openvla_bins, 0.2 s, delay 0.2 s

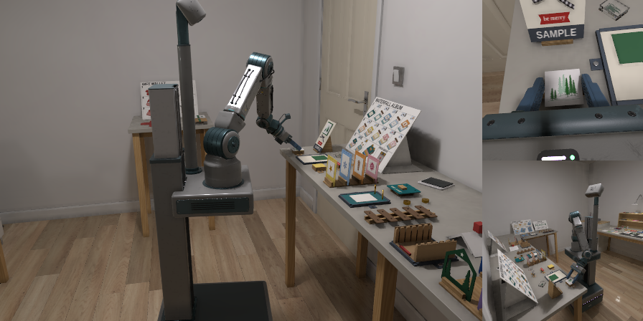R 282 -71 2034, 75 58 31, 17 29 -94, 56. Base. Camera 564, -3 -96 -29

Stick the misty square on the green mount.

146 121 102 128 128 128 122 128 128 128
